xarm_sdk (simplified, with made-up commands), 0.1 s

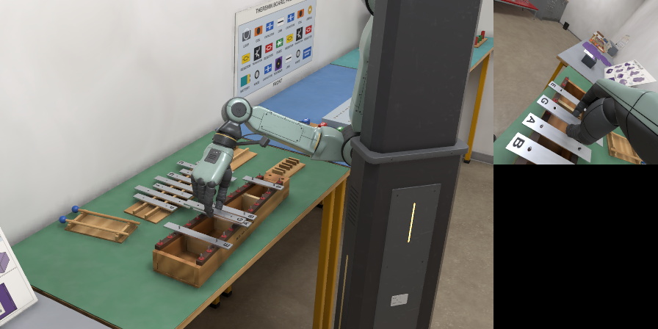R 81 426 119, 0 2 -100, -67 74 2, 9, tips 20 37 149, 21 75 150, 8 54 76, -14 51 68. Base. Camera -1387 787 994, 86 -26 -44, -28 -96 3
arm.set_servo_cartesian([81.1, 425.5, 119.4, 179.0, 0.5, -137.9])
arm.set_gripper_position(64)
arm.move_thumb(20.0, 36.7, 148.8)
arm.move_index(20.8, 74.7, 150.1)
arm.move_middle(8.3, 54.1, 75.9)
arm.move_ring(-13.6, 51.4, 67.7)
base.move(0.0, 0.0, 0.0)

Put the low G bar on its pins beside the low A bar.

arm.set_servo_cartesian([74.3, 427.5, 109.1, 178.6, 0.1, -138.0])
arm.set_gripper_position(0)
arm.move_thumb(21.2, 46.9, 146.4)
arm.move_index(22.0, 65.7, 147.9)
arm.move_middle(8.2, 53.3, 76.4)
arm.move_ring(-13.5, 51.0, 67.9)
